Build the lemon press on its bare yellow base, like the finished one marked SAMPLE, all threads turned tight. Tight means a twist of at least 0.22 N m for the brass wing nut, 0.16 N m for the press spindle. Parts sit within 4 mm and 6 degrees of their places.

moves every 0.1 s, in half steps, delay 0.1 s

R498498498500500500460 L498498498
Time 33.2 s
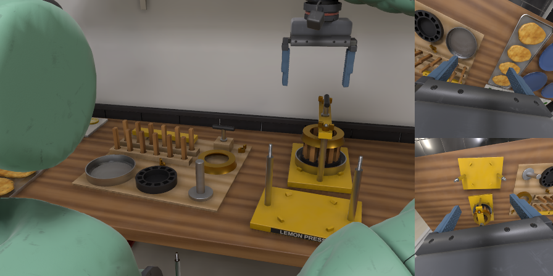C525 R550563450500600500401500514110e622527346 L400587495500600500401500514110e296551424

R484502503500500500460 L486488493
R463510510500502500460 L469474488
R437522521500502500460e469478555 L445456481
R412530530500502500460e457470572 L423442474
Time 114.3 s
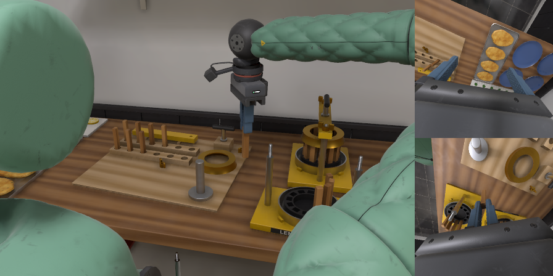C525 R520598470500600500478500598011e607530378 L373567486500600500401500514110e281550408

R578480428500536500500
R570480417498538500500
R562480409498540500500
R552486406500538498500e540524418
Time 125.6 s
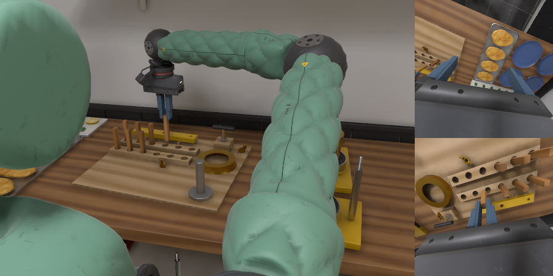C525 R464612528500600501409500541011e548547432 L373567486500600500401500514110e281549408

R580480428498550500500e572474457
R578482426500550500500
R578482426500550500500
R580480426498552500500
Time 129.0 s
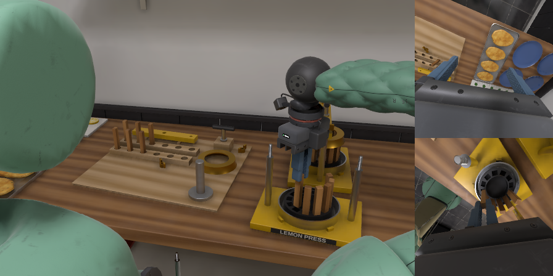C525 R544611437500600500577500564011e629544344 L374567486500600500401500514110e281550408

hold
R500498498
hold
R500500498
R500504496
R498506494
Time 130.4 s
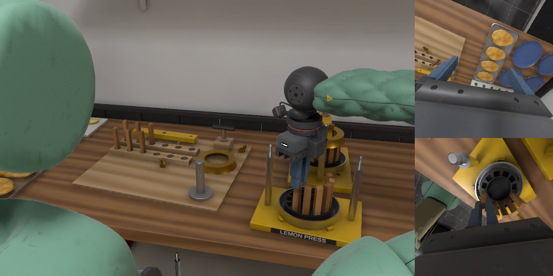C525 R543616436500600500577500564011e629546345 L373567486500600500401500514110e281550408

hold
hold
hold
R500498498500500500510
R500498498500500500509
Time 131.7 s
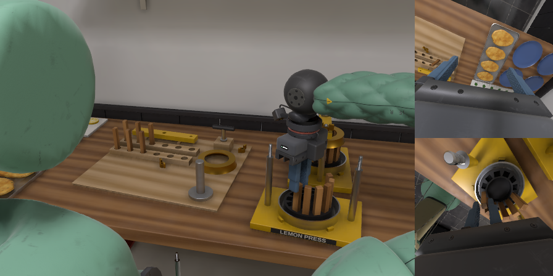C525 R543617436500600500577500564020e629546345 L373567486500600500401500514110e281550408

hold
hold
R500472498
R500444498e492478504
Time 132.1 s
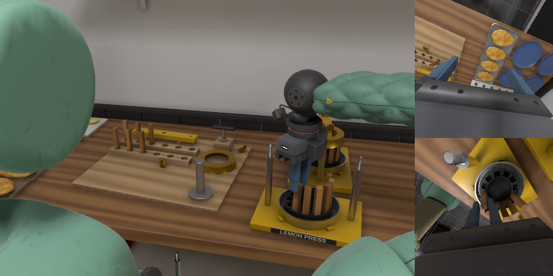C525 R543615436500600500577500564020e629546344 L374567486500600500401500514110e281550408

R498416498e490466500
R494398502500500500510e486462505
R481408511500494500500e479458523
R469432525500484500500
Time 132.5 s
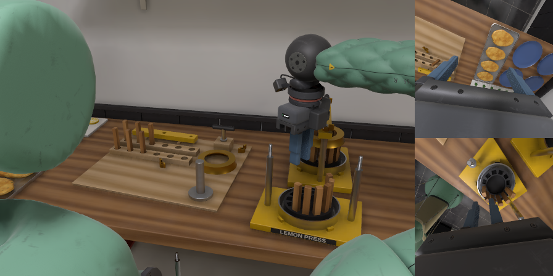C525 R542596438500600500576500565030e627538344 L373567486500600500401500514110e281550408

R452462542500470500500
R439488553500458500500
R429504561500452500500e447470598
R421512564500450500500e441474603
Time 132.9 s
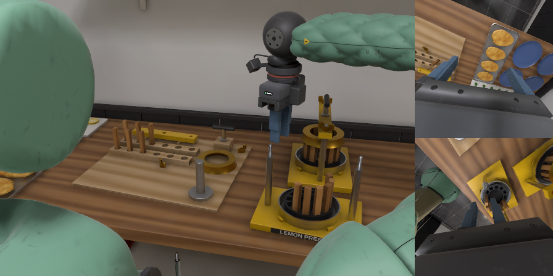C525 R529592449500600500554500584030e618530360 L374567486500600500401500514110e281550408

R421514562502452500500e441484601
R421514564502452500500e439492601
R425512565500452500500e435500601
R425514565500452500500e433506597
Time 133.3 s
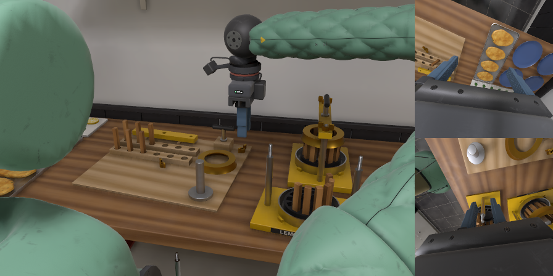C525 R513595462501600499524500597030e608527375 L373567486500600500401500514110e281550408

R421514566502450502500e431510595
R425514565502452502500e432514589
R423514566502452500500e426518589
R425514565502452500500e424522584
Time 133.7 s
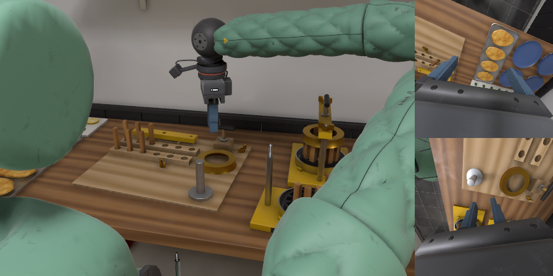C525 R495599477500600499486501599030e594528394 L373567486500600500401500514110e281550408

R425514565502452502500e424528581
R425514567500452502500e420530580
R425514565500452500500
R425512565502452500500
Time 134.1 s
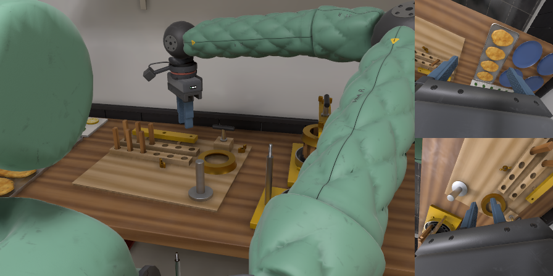C525 R476603494500600499447501585030e573533414 L373567486500600500401500514110e281549408

R425514565502452500500
R425512565502452500500e407536564
R425512565502452500500e401538561
R427512563502452500500e401540555
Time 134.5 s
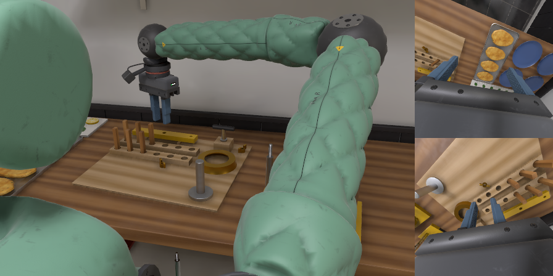C525 R458606509500600499419501559030e554540427 L373567486500600500401500514110e281550408

R433516557502454502500e406542550
R444518549502462502500
R464526532502476500500
R485532513502490500500
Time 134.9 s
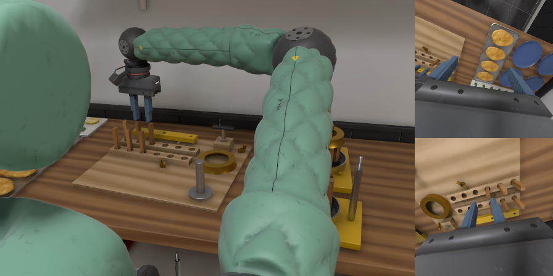C525 R446611520500600499407500535030e541545433 L373567486500600500401500514110e282550408

R498526504
R500514498
R500504496
R500500496
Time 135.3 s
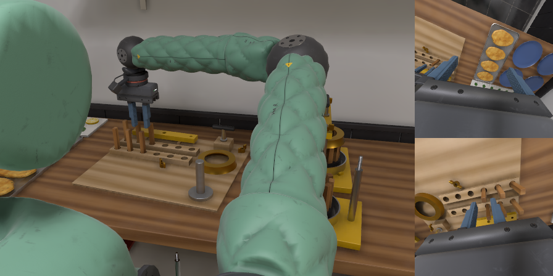C525 R445616521500600500406500533030e539548435 L373567486500600500401500514110e282550408

hold
R502498498
hold
hold
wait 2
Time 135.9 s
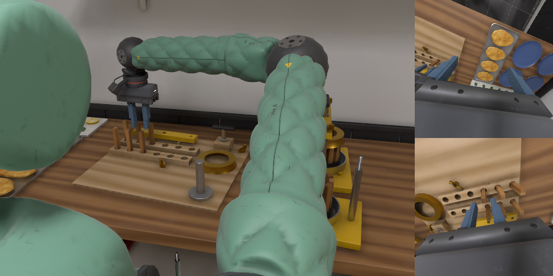C525 R444616521500600500406500533030e539549435 L373567486500600500401500514110e282550408

R502496496
R504496496
hold
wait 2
R500512498
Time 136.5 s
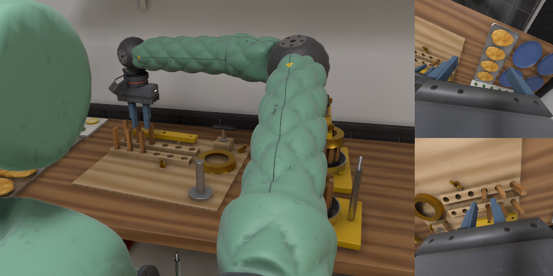C525 R445616521500600500406500533030e539549435 L373567486500600500401500514110e282550408

R500526498
R500526498
R502516498
R502506496
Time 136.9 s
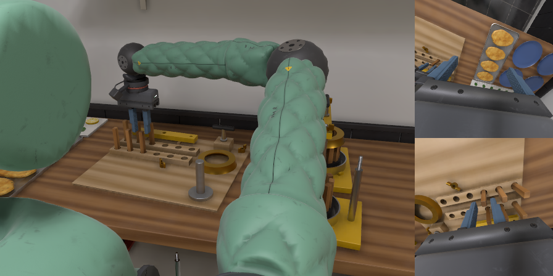C525 R444621521500600500406500533030e539551436 L373567486500600500401500514110e282550408

R502500496
hold
R502498498500500500470
hold
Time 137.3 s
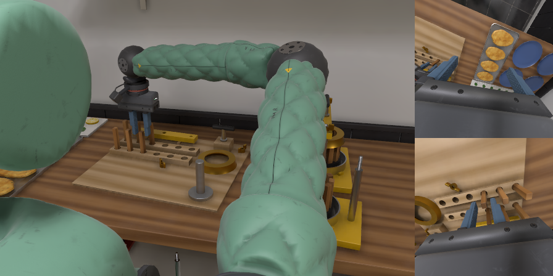C525 R445622521500600500406500533030e539552436 L373567486500600500401500514110e282550408

hold
hold
hold
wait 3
R502472496
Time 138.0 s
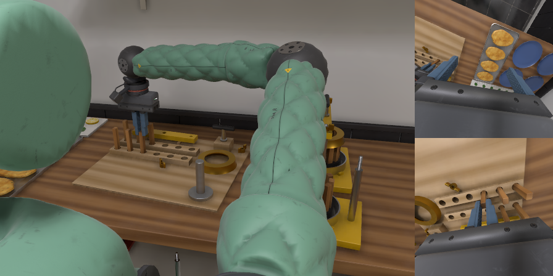C525 R445622521500600500406500533011e539552436 L373567486500600500401500514110e282550408

R506448494
R519444487500508500500
R535452476500518500500e519478489
R562470461500532500500
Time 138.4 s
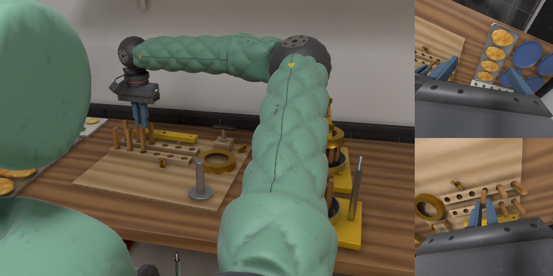C525 R446614520500600500407500536011e541548434 L373567486500600500401500514110e282550408

R583484448500542500500
R591492444498546500500
R591492444498548500500e572488461
R591490442500548500500e574484455
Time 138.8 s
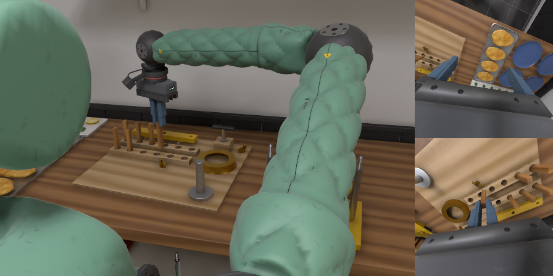C525 R462610510500600500421500561011e558542426 L373567486500600500401500514110e282549408

R589490442500546500500e572490455
R591490442498548500500e572492451
R591492442498546500500e568494449
R591490442500546500500
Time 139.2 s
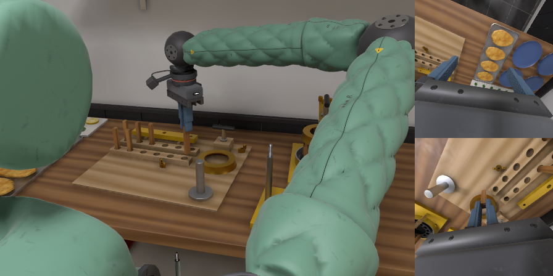C525 R485609496500600500452500588011e581536410 L373567486500600500401500514110e281550408

R591490442500548500500
R593490442498548500500
R591492442498546500500e559498439
R591492442500548500500e557496435
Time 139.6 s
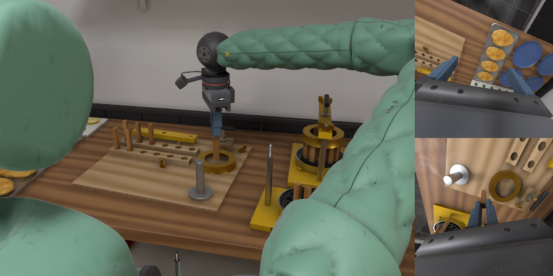C525 R502608486500600500482500598011e594535399 L373567486500600500401500514110e281550408

R589490442500548500500e557504435
R589490442500546500500e555512435
R591492444500546500500e551512432
R593494442498548500500e549514428
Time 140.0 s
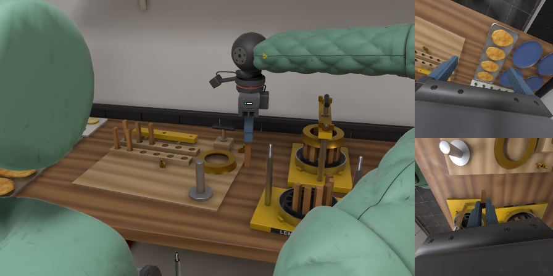C525 R524606472500600500523500597011e612536376 L373567486500600500401500514110e281550408

R589490442498546500500e547516428
R591490442500546498500e546520426
R591492442500546498500e544524424
R589494444500546500500e537528428
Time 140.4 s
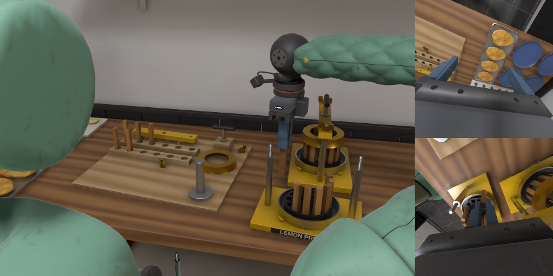C525 R545605460500600500556500583011e623540357 L373567486500600500401500514110e281550408

R578496450498542500500e531526437
R558508463498532500500
R531520479500518498500
R512524491
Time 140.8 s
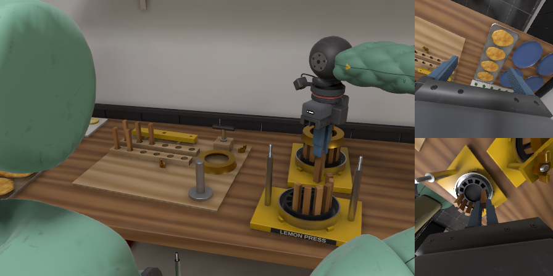C525 R559605451499600500575501566011e629545345 L374567486500600500401500514110e281550408

R502518496
R500510498
R500504498
R498502498
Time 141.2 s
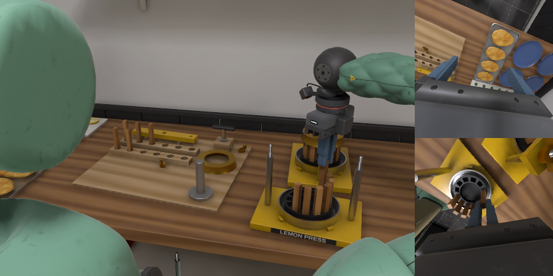C525 R561610450500600500577500563011e630547344 L374567486500600500401500514110e281550408

R498500498
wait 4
R498498498
hold
R498498498
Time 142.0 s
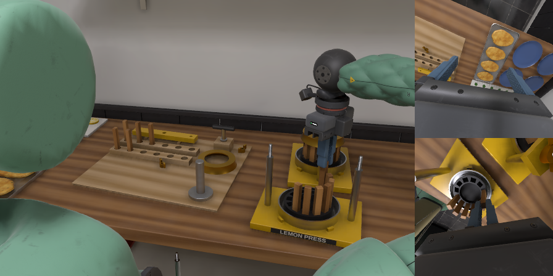C525 R560611450500600500577500564011e630547344 L374567486500600500401500514110e281550408

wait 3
R498502498
R498506496
R498508496500502502500
R500508498
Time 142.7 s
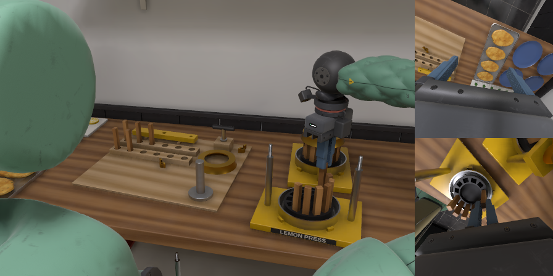C525 R560612450500600500577500564011e630548344 L374567486500600500401500514110e281550408

R500508498500500500500
R500508498
R500508498
R500506498
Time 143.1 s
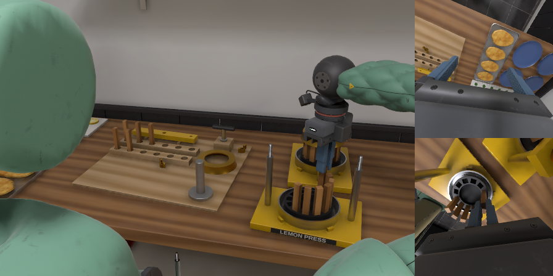C525 R560615450500600500578500563011e630549345 L374567486500600500401500514110e281550408

R498506498
R498506498
R500504498
hold
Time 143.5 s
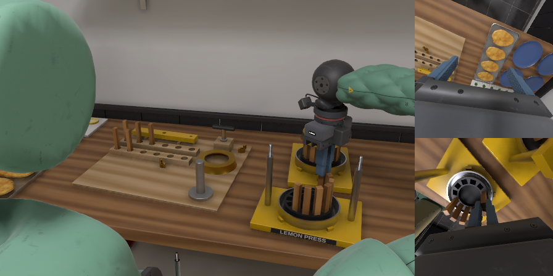C525 R560617450500600500578500563011e630550345 L374567486500600500401500514110e281550408

hold
R498498496500500500510
R498498496500500500509
R500498498
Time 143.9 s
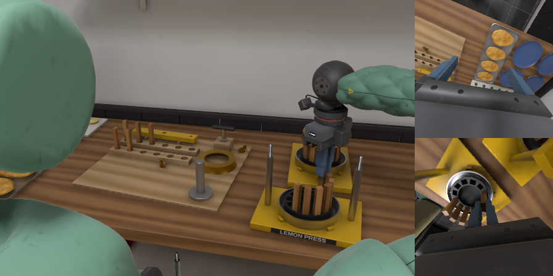C525 R560617450500600500578500563011e630550345 L374567486500600500401500514110e281550408

hold
hold
hold
R498470498e491482512
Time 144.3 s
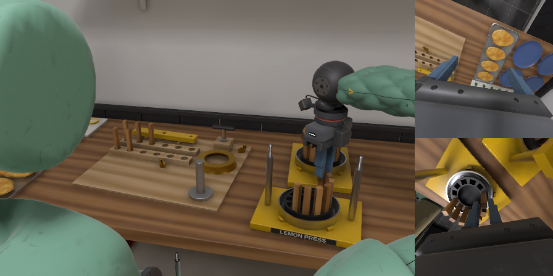C525 R560617450500600500578500563020e630550345 L374567486500600500401500514110e281550408

R494448502500498500510
R479446513502490500500
R461462528500478500500
R438480547500466498500
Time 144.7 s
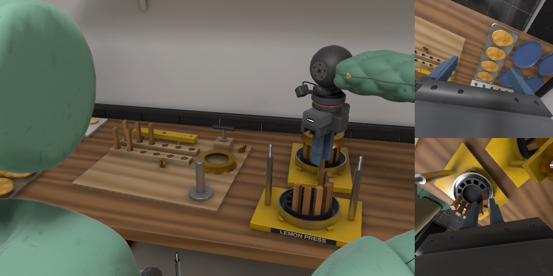C525 R557608452499600500574500567030e629546346 L374567486500600500401500514110e281550408

R419496560500456500500e451464598
R411500566500452500500e443466607
R413498564500452500500e441478605
R415498562502452500500e439486601
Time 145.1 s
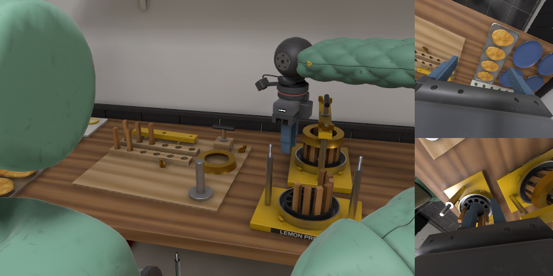C525 R540607466500600499548500588030e619538364 L373567486500600500401500514110e281550408

R417498562502454500500e435492599
R413498564502452502500e431496599
R415500566500452502500e429502597
R415500566500452500500e425508597
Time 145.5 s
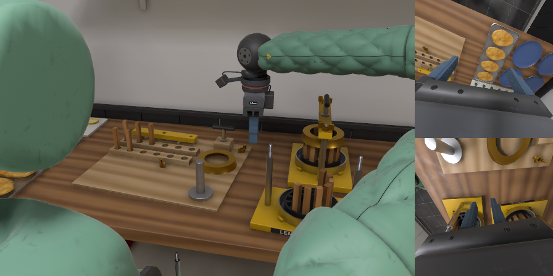C525 R518607482500600499508501600030e602535389 L373567486500600500401500514110e281550408

R415500564502452500500e424510590
R413498564502452500500e420512586
R415498564502454500500e418516582
R417498564502454502500e416522580
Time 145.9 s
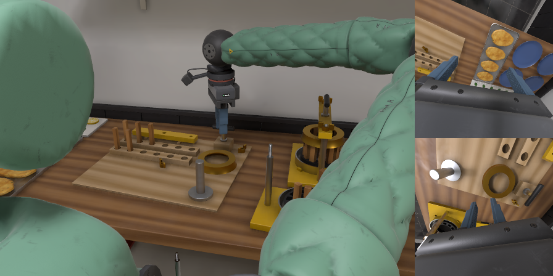C525 R499608497501600500472501596030e586536406 L373567486500600500401500514110e281550408

R415500566500452502500e410526580
R417500564500452500500e406526576
R417500564502452500500e405530572
R415496564502452500500e401534567
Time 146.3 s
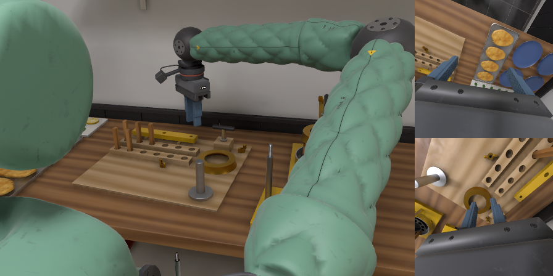C525 R482608510500600499443501582030e572539417 L373567486500600500401500514110e281550408

R417498562502452500500e395532563
R415498564502452500500
R419500562502454500500
R423502558502456500500
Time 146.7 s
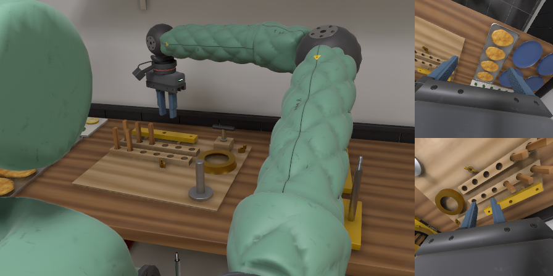C525 R462609525500600499417501556030e551543429 L373567486500600500401500514110e281550408

R436506551502460500500
R458518534502474500500
R481528515502488500500
R496524504
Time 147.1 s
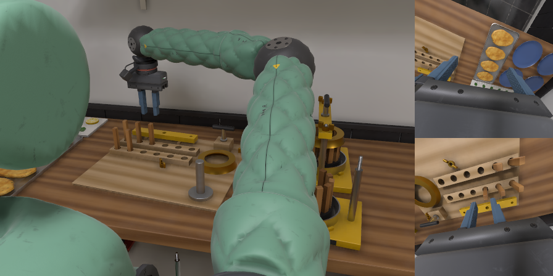C525 R450612535500600500406501534030e533550437 L373567486500600500401500514110e282550408

R502514498
R502506496
R500502498
hold
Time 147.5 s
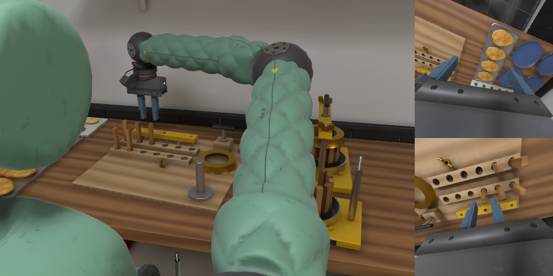C525 R449616535500600500406500533030e532552438 L373567486500600500401500514110e281549408

hold
hold
R504496496
R504498496
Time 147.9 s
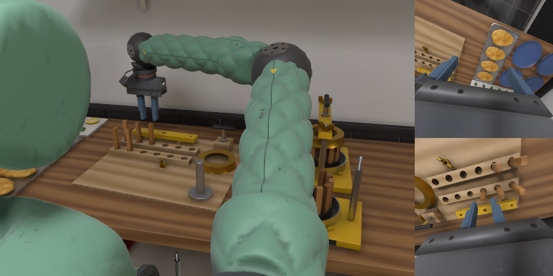C525 R449616535500600500406500533030e532552438 L373567486500600500401500514110e281550408

R504512496
R504526496500500502500
R504526496e486526509
R504518496e482518509
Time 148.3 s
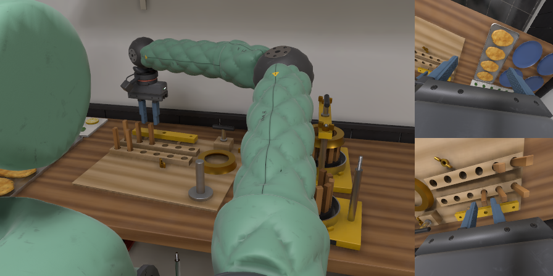C525 R450620535500600500406500533030e533554438 L373567486500600500401500514110e282550408

R502508496
hold
R502498498
R502498498500500500470
hold
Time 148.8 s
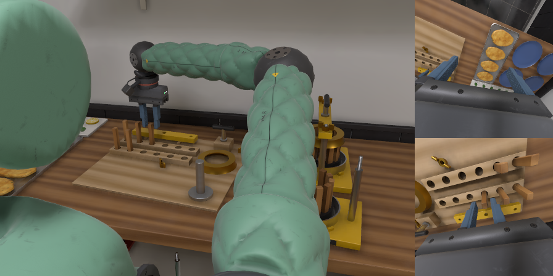C525 R450622535500600500406500533030e533555438 L373567486500600500401500514110e281549408

hold
hold
hold
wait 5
R504496496
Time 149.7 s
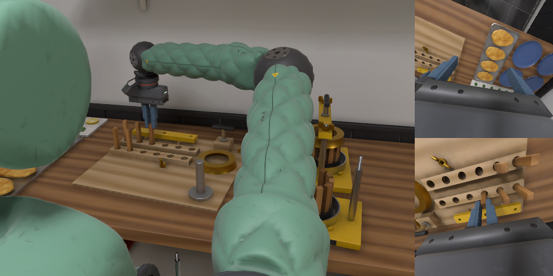C525 R450622535500600500406500533011e533555438 L373567486500600500401500514110e281549408

hold
hold
hold
R502472496
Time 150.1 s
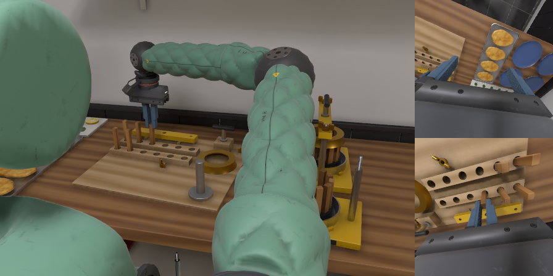C525 R450622535500600500406500533011e533555438 L373567486500600500401500514110e281549408

R506448494500502500500
R517444485500506500500
R531454473500514500500
R554470457500524500500
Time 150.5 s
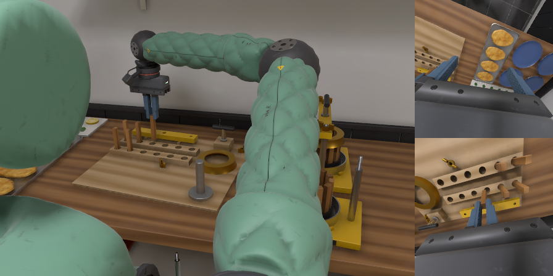C525 R453613533500600500407500536011e535550436 L373567486500600500401500514110e281549408

R575482441500532500500
R583490436498534502500e580488468
R585492432498536500500e580486462
R583492432498536500500e578490460
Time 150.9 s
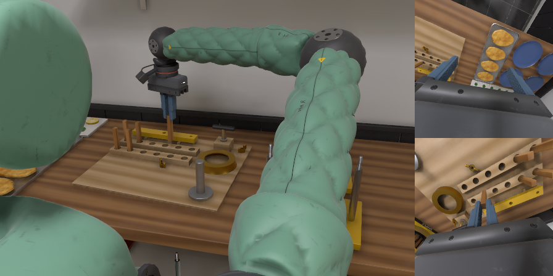C525 R471610519500600500420500561011e559543426 L373567486500600500401500514110e281549408

R581492434498536500500e572494459
R583490434500536500500e572492455
R585492432500536500500e572494451
R585490434498536500500e568498451
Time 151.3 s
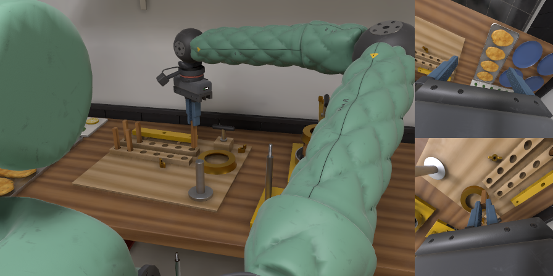C525 R489609505500600501440499580011e578539414 L373567486500600500401500514110e281550408

R585492434498536500500e566500449
R583490436500536500500e563498445
R583492434500536500500e561500443
R583492432498536500500e561502439
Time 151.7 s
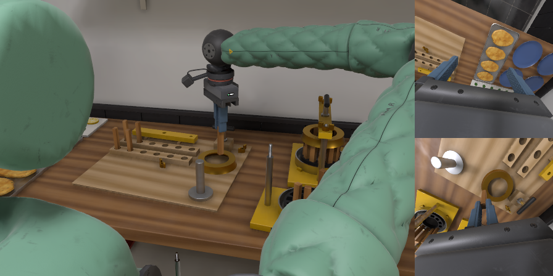C525 R508608491500600501464499593011e595537398 L373567486500600500401500514110e281550408

R581492434498534500500e557506441
R585492434500536500500e559508433
R585492434500536500500e555510431
R585490432498536500500e553512428
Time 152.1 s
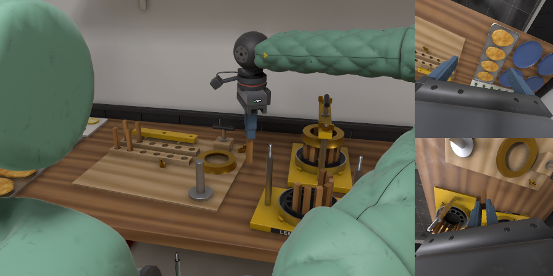C525 R523606479500600501487499599011e606537386 L373567486500600500401500514110e281550408

R583492432498536500500e551516428
R581490436500536500500e547518428
R583492434500536500500e546522424
R579494436498534500500e542524426
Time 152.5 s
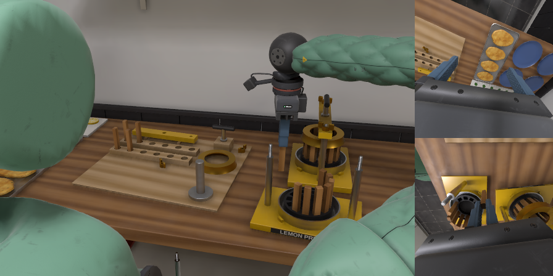C525 R542605464499600500515500599011e619540367 L373567486500600500401500514110e281550408

R571496443498530500500e533524437
R550510460500522498500
R529522475500512498500
R510524490498504500500
